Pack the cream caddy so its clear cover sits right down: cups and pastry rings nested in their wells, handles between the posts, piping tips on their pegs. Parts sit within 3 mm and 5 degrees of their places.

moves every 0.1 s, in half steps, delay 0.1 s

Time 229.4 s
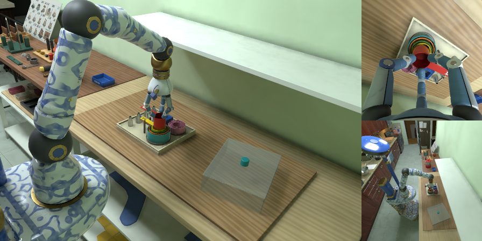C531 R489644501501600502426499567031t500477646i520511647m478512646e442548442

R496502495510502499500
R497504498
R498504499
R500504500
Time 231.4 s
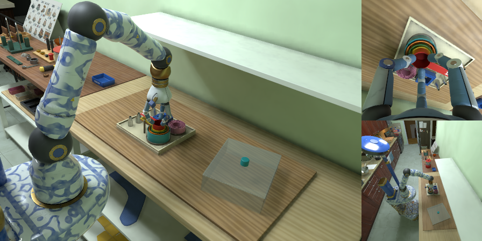C531 R488654502500600500427500568031t500477646i520511647m478512646e446550446

R500512500
R500504500
hold
hold
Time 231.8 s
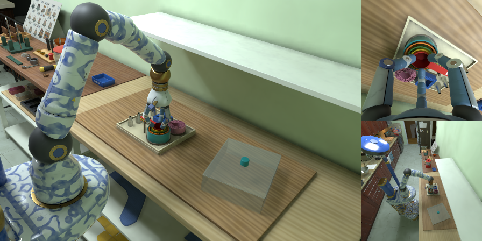C531 R488656502500600500427500568031t500477646i520511647m478512646e446551447

hold
R500500500t500506497i489494495m510495496
Rt500499499i498499498m503499498
Rt500490500i507505499m494504500
Rt500487501i511507500m491506500
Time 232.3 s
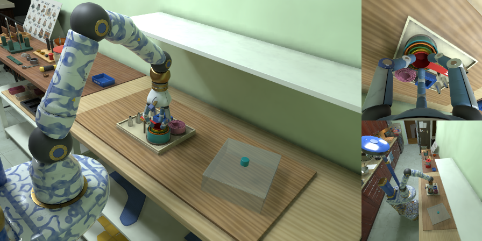C531 R488656502500600500427500568038t500472646i523513646m476513646e446551447

Rt500489501m490506501
hold
hold
Rm499501500
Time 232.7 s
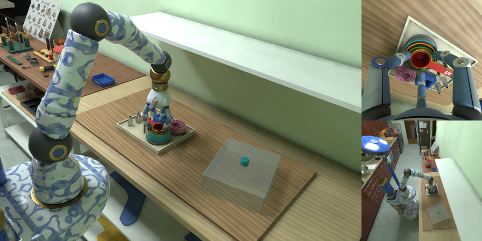C531 R488656502500600500427500568056t500464647i531518647m469518647e446551447

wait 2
R501496498
R503488499
R512482491500504500500
R528480482500508500500
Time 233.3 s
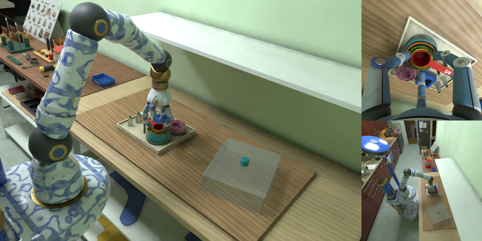C531 R490653500500600500428500569056t500464647i531518647m468518647e446550446

R549482467499514502500
R566484454499520502500
R580488446498524499500
R586488440498524499500
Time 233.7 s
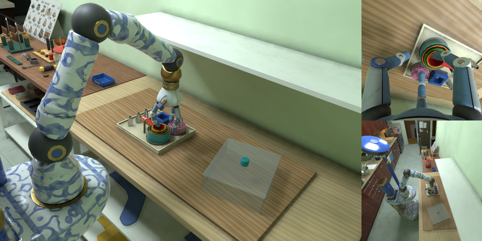C531 R504650491499600500439500579056t500464647i531518647m468518647e449551443

R587490438500526500500
R587492438501526498500
R588494441499528497500
R586496440498528499500
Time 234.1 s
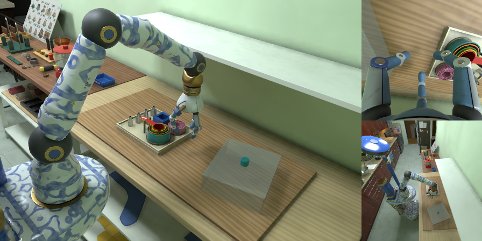C531 R520649479499600500453500588056t500464647i531518647m468518647e457554441

R588496441500526500500
R589496439501526498500
R589498439499526497500
R588500441499524497500
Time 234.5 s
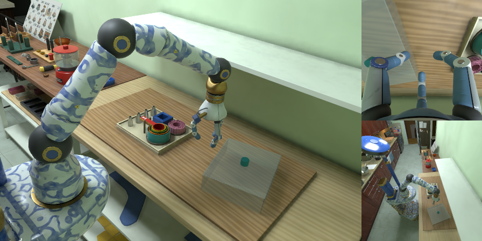C531 R538648467499600500471500596056t500464647i531518647m468518647e467559440

R587502443498522499500
R587502446500520500500
R580506453501516498500
R568508462501510498500
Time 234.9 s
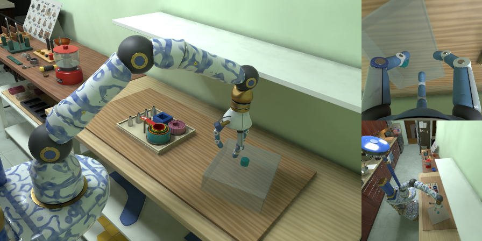C531 R556649456499600500485500599056t500464647i531518647m468518647e479569438

R549506474499506497500
R533506485
R519502493
R507502497
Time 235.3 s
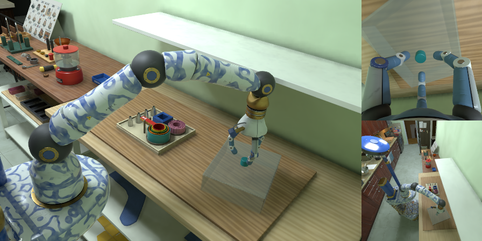C531 R564650452500600500487500599056t500464647i531518647m468518647e485576437

hold
hold
R500498500
hold
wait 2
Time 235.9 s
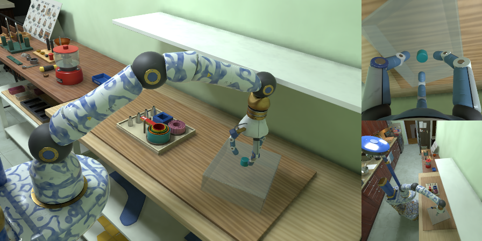C531 R564650452500600500487500599056t500464647i531518647m468518647e485576436

R498504499t500505500i495497500m504498500
R497510498
R498518496t500505500m504498500
R499524497t500504500i497498500m504497500
R498524499t500503499i496498499m504498499
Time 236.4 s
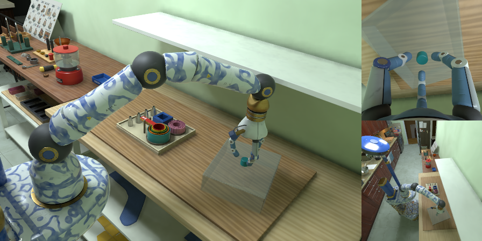C531 R564653451500600500487500599045t500470647i526515647m473516647e485576436

R499516502t500502500i499499500m501499500
Rt500502499i497498499m502499499
R500502500t500505499i494496498m506496498
Rt500500501i500501500m501500500
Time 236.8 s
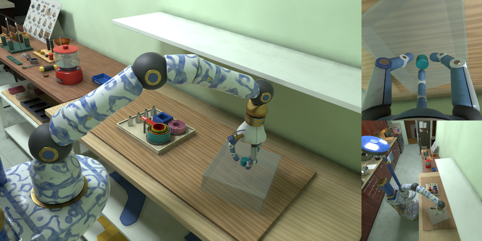C531 R564655451500600500487500599037t500473646i522513646m476514645e485576436

Rt500498501i502502501m499501501
Rt500500501i500500502m499500502
Rt500508500i494496501m505497501
Rt500512500i490494500m510494500
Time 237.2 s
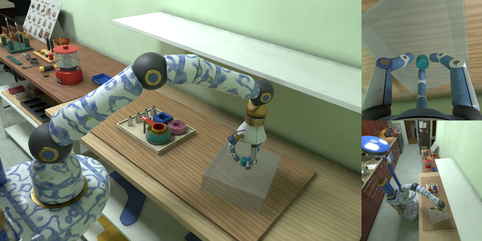C531 R564656451500600500487500599038t500473647i523513647m476514647e485576436

Rt500504499i495497498m505497498
Rt500509496i487493494m512493494
Rt500515492i479488487m519489488
R500496500t500514494i482489490m517491491
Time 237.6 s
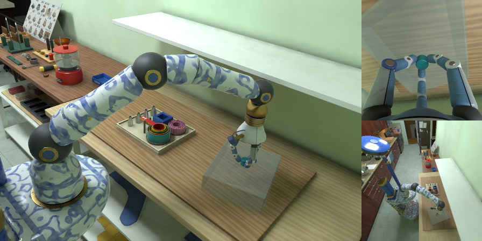C531 R564656451500600500487500599022t500481646i517510646m483509646e485576436

R498486499
R496476502500498500500t500512494
R487466511502492501500
R475458525502486501500t500513493i481489489m518490490
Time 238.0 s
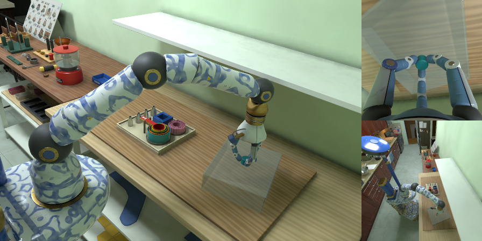C531 R563652452500600500485500599021t500482646i516509646m483509645e484575436

R456454541502476501500t500515492i479488487m520489488
R440454555502468501500t500517491i477486485m522488487
R431460563502464501500t500518490i476486483m523487485
R430464565503464502500
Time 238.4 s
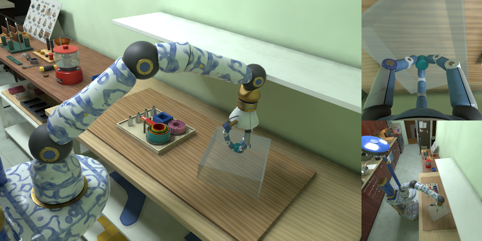C531 R553644461499600501468499595021t500482645i516509646m483509645e475566438

R429468567503464502500i476486484
R427470565503464502500
R426472567502462501500
R424474566502462501500
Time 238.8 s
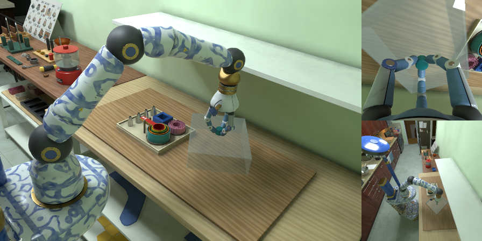C531 R536638476498600503442497581021t500482645i516509646m483509645e466559440

R424478566502464501500
R423482565502464501500
R420484566502462501500
R419486567501462498500
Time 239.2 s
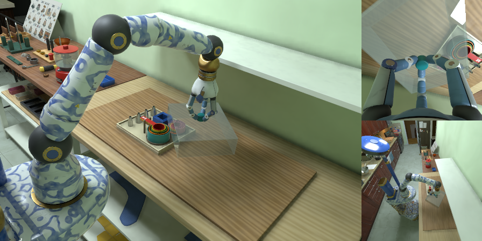C531 R522635488498600503424496565021t500482645i516509646m483509645e457554442

R419488567501464498500
R416490568498464499500
R414492567498464499500
R415494565498464499500
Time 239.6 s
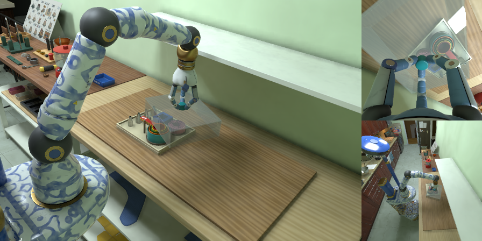C531 R505633503499600502410498543021t500482645i516509646m483509645e451552444

R420496561498466499500
R428498557500470500500
R441498546500476500500
R456500534500482500500
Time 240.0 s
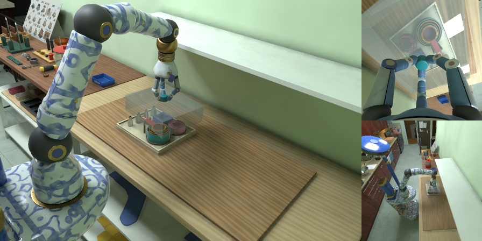C531 R489633515500600500402499521021t500482645i516509646m483509645e447552448

R474504519500488500500
R488510509
hold
hold
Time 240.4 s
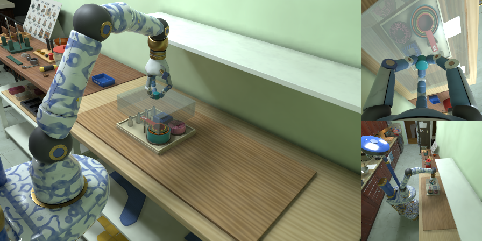C531 R484634519500600500401500514021t500482645i516509646m483509645e447552449

hold
hold
hold
hold
